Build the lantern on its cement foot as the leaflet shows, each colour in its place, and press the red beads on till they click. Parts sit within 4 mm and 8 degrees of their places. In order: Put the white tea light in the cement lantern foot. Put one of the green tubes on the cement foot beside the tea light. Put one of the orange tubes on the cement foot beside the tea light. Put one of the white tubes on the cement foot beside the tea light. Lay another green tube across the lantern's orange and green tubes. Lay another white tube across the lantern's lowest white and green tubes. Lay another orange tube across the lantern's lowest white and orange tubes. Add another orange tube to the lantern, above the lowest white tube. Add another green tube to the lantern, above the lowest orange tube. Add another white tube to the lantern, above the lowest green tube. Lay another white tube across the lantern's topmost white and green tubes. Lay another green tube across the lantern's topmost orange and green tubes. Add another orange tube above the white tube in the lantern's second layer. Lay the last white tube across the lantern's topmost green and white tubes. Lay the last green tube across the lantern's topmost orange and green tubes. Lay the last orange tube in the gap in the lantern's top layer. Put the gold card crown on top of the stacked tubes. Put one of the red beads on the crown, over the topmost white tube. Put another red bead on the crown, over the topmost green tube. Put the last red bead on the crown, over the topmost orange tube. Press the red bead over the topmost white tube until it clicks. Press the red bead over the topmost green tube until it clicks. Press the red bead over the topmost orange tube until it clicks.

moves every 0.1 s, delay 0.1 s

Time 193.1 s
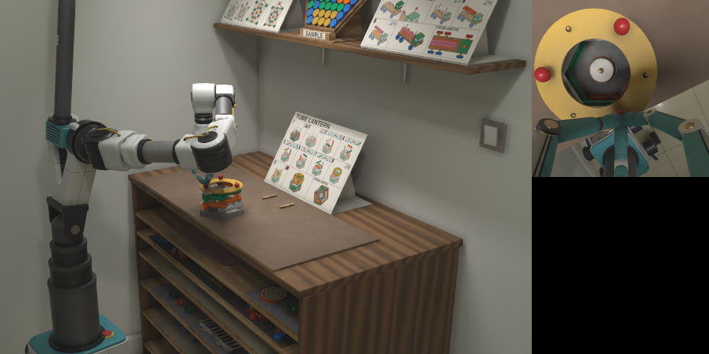C518 R449681789500600500459500409000t500496700i506504699m495504700e461630705

R499515500t500509497i491494497m511492496
R500515500
R500514500
R500508500
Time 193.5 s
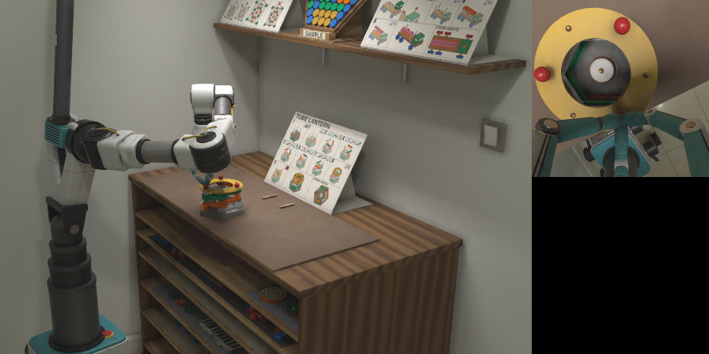C518 R449681789501600501460501409000t500496699i506504699m495504699e461630704

R500501500
R500494500
R499488500
R498487500
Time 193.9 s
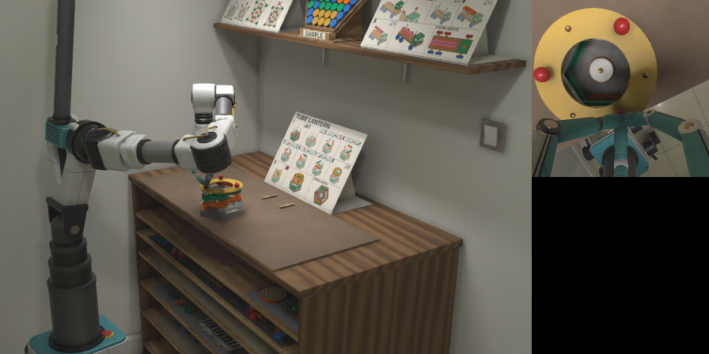C518 R449681789500600500460500409000t500496700i505504699m495504700e461630705

Rt500509497i490494496m512492495
Rt500511496i489493495m513491494
Rt500512495i488492494m515491493
Rt500513495i486492494m516490493
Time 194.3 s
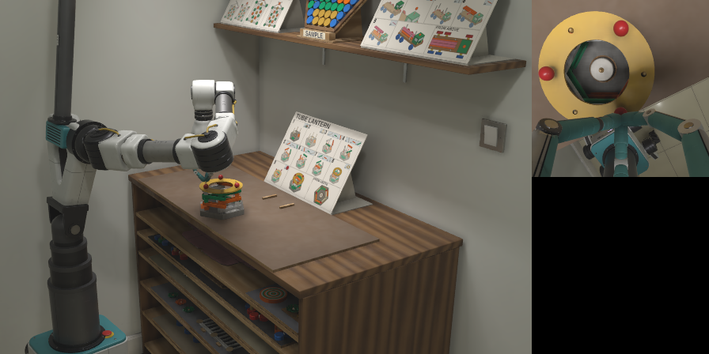C518 R449678789500600500460500409000t500496700i505503699m496503700e462629705

Rt500514495i485491493m517489492
R506499501t500515494i484490492m519488491
R518499503t500507498i493495497m509493496
R532499504t500504498i496497498m507495497
R543499505m507495497
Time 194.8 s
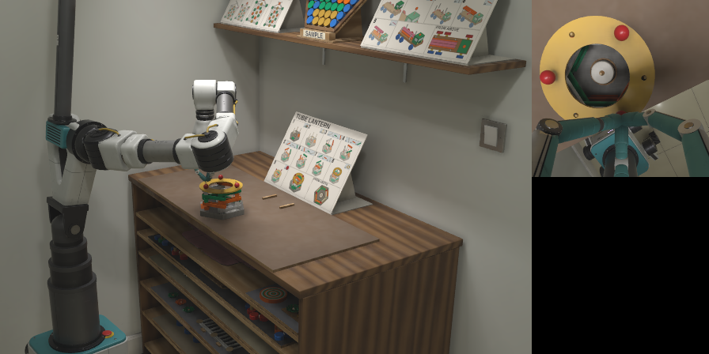C518 R451678790500600500460500409000t500497700i505504699m496504700e462629705

R549499505
R551499505m506496497
R543502504
R528507503
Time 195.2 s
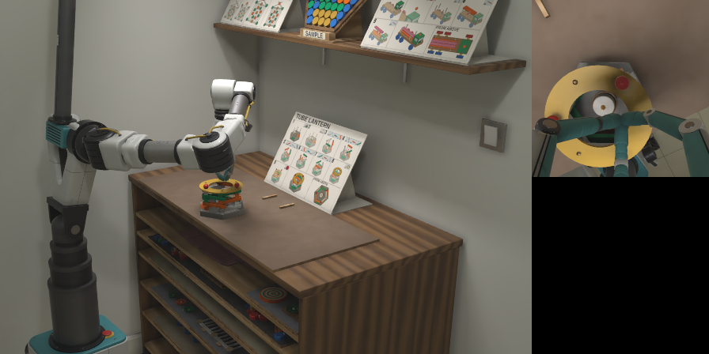C518 R467678791499600500460500409000t500496699i506504699m496504700e462630707

R514512502e499501497
R504513501e498502495
R500512500
R499513500t500508497i491495497m511493496
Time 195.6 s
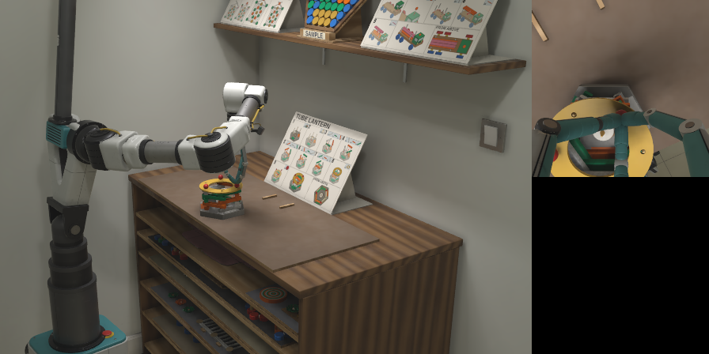C518 R475681792500600500460500409000t500496699i506504699m495504700e463631707

R499515500
hold
R500510500t500508498
R500504500i491494498
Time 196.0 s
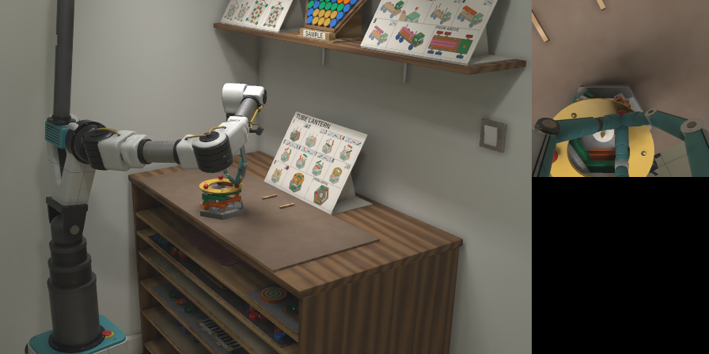C518 R475681792501600501460501409000t500496699i506504698m495505700e463631707

R500496500t500509498m512491496
R499490500
R499487500
R498488500
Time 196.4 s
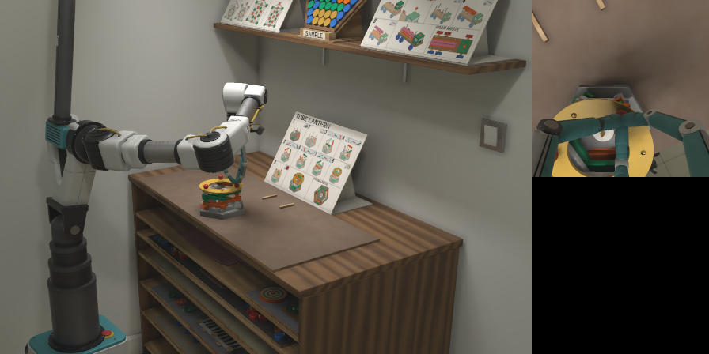C518 R475681792500600500460500409000t500497700i505504699m495505701e463631707

Ri490493496m512491494
Rt500510496i489492495m514490493
Rt500511495i487492494m515489492
Rt500513495i486491494m516489492
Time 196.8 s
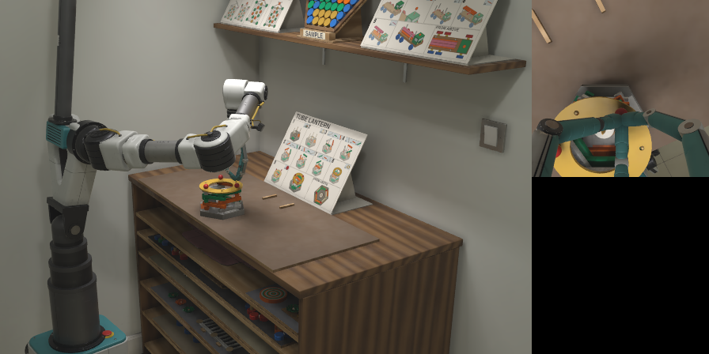C518 R475678792500600500460500409000t500497700i505504699m496504700e463630708

R497498502t500514494i485491493m518488491
R491499510t500511496i488492495m514490493
R483499521t500504498i496497498m506495497
R475499533
R470499540
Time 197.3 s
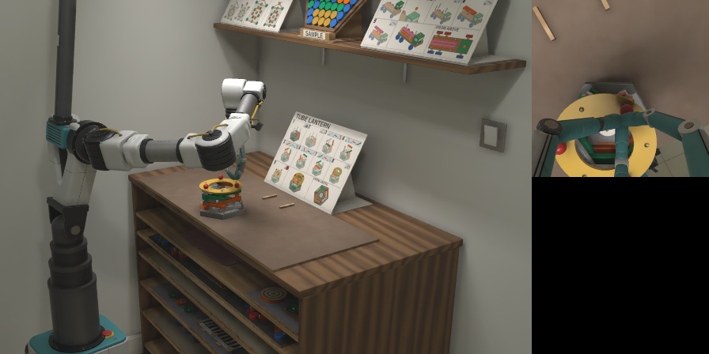C518 R473678795500600500460500409000t500496700i505504699m496504701e464629710

R468499543e511491536
R468500541
R476505530m506496497
R484510518
